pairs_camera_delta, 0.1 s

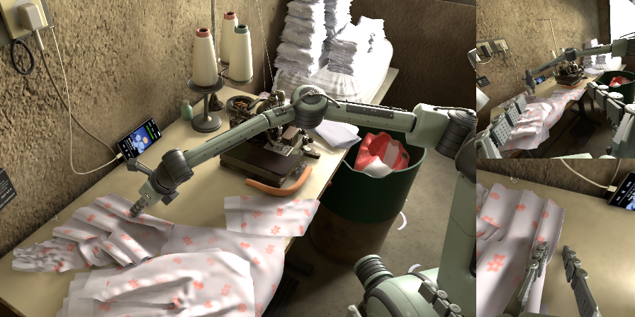R -255 123 1033, -51 43 75, 51 -54 67, 30. L 214 200 566, -35 -55 76, 94 -17 30, 116. Camera 1536, 1 -76 -65

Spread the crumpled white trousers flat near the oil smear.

R: position x=+0 y=+3 z=+5 rotation rx=+0.4 ry=+0.4 rz=-0.4 grip=-29 | L: position x=-1 y=+0 z=+0 rotation rx=+0.0 ry=+0.1 rz=+0.0
